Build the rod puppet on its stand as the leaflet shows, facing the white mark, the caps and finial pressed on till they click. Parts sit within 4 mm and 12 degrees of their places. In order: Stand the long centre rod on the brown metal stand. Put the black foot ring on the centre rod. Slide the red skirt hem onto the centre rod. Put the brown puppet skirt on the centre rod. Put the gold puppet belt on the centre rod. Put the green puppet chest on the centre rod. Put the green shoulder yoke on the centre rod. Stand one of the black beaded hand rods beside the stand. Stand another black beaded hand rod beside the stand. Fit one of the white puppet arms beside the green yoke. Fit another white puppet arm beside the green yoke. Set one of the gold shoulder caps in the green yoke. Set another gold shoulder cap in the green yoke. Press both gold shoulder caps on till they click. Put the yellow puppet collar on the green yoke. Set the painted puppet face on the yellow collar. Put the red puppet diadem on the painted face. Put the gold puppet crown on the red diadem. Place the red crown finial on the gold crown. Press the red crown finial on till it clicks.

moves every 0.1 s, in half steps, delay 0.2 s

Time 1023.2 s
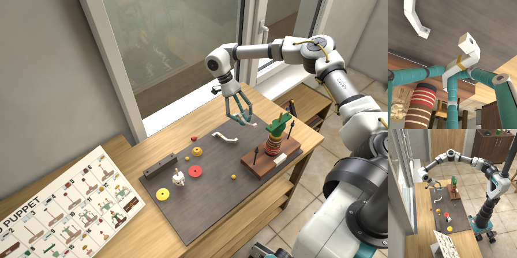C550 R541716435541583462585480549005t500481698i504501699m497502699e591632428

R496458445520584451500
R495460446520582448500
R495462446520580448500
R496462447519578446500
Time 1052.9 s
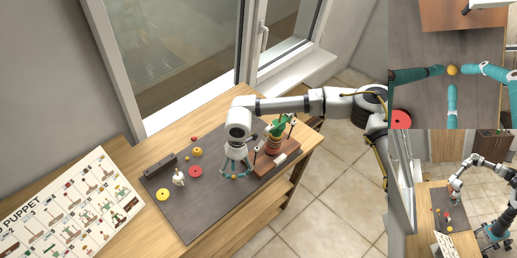C550 R522731380500600499505499400029t500480699i519511699m482511699e608636369

R499518497502502501500t500499501
hold
hold
hold
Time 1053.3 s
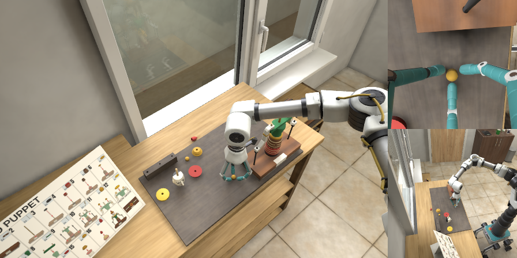C550 R522735380500600500504500400026t500480700i517510699m484509699e607637369

hold
Rt500506500i495497500m504498500
Ri491495500
Rt500506500i496498500m504498500
Rt500505500i496498500m504498500
Rt500503499i496498499m504498499
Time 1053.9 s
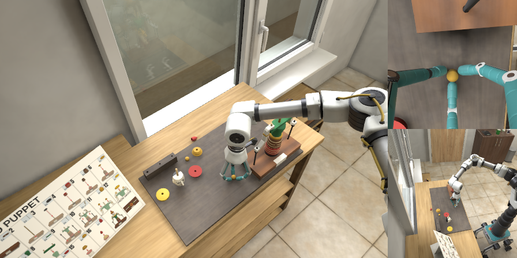C550 R522735380500600500504500400016t500485700i511507700m487508699e608637369

Rt500506497i490494496m508494496
Rt500510496i485491494m513491494
Rt500511496i486492494m513492494
hold
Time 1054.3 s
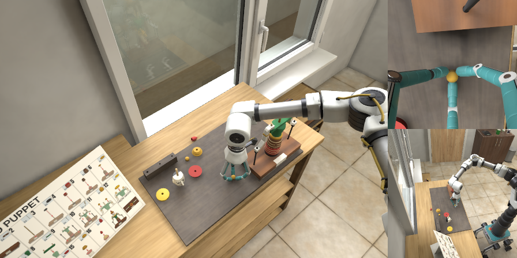C550 R522735380500600500504500400013t500487699i510506699m488507699e608637369

hold
R501484496
R501462496m513492495
R501430498e507470497
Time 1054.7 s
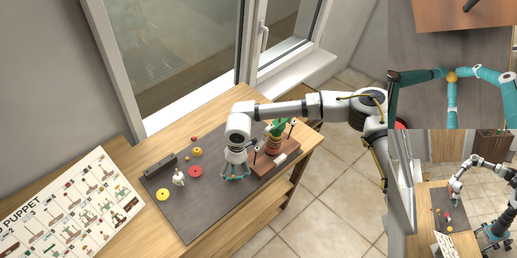C550 R522735380500600500504500400012t500488699i510506699m488507699e608637369

R503398499
R508368505
R516346508
R530334517
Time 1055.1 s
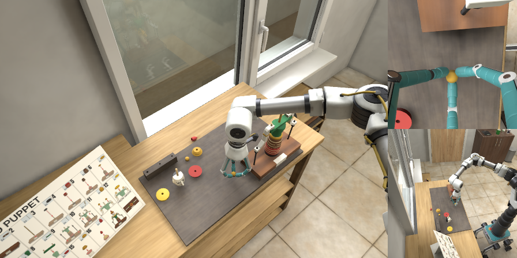C550 R523724380499600500504500400012t500488699i510506699m488507699e610631368

R544332524
R558338536499510497500e545452482
R571346544499530497500e552456479
R582358554499554497500
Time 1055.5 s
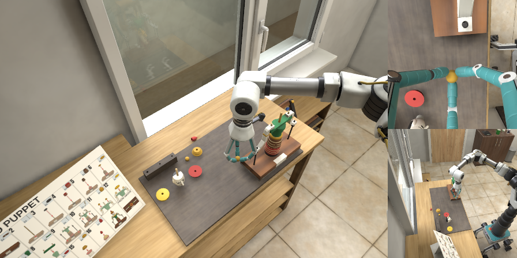C550 R527699383499600500504500400012t500488699i510506699m488507699e617624366

R593370559499574497500
R603384565498586499500
R613398572500592500500
R618414575501590498500
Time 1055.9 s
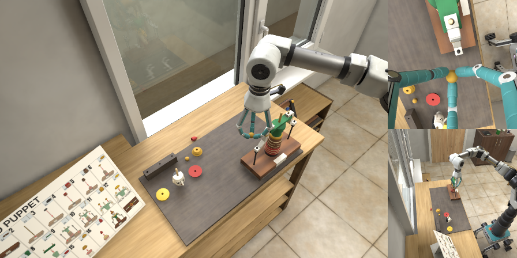C550 R541677392500600500475500403012t500488699i510506699m488507699e625618363

R621432577501588498500e546492480
R610464570499572497500
R590506557499552497500
R562538536501530498500
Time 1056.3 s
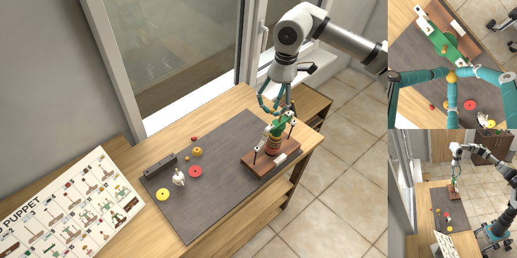C550 R559664405499600500432499427012t500488699i510506699m488507699e633617359

R535552520
R516544505
hold
hold
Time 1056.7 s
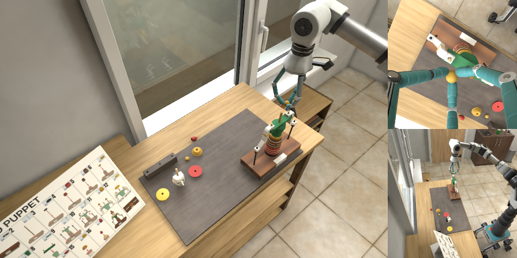C550 R569669411500600499420499440012t500488699i510506699m488507699e637621358

R499502497
hold
hold
hold
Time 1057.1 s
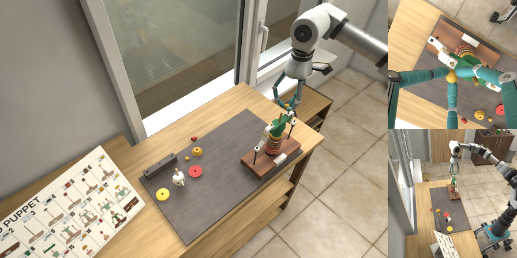C550 R570671411500600500420500440012t500488699i510506699m488507699e638622358

R503498495
R507498493
R511500490501500498500
R514500490
R512502489t500509497i486493494m514493495
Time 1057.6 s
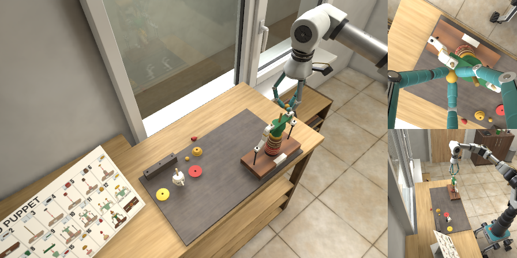C550 R570672411500600500420500440012t500488699i510506699m488507699e639622358

R510504492
R506506494
R502508497
R499510497
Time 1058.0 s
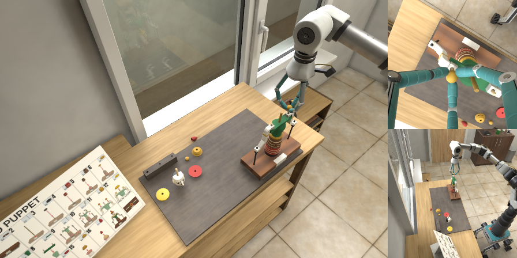C550 R572672410501600500420501440012t500487699i510506699m488507699e640623357

R499512497
R501512496
R501512496
R501510496
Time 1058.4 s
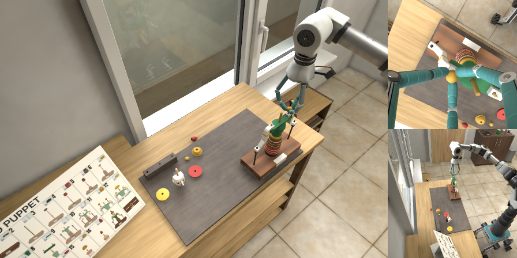C550 R572675410501600500420501440012t500487699i510506699m488507699e641624357

hold
hold
R499498497
hold
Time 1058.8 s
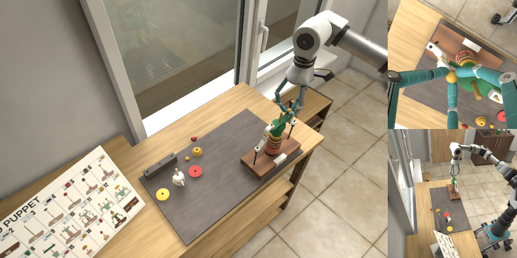C550 R573677410501600500420501440012t500487699i510506699m488507699e641624357

hold
Rt500505499i493496498m507496498
Rt500499500i500500501m500500501
Ri501500500m499500500
Rt500498499i501501499m499501499
Rt500498500i501501499m499501499
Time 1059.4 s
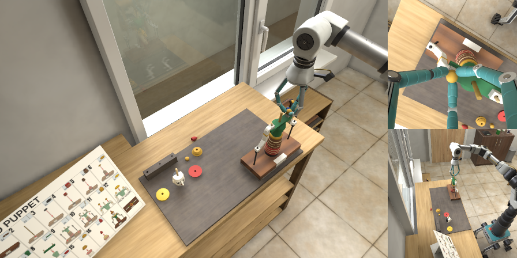C550 R573677410501600500420501440016t500486699i511507700m487508700e641624357

Rt500498500i502501500m498501500
Rt500497500i503502500m497502500
Rt500497500i504502500m498501500
Ri504502500
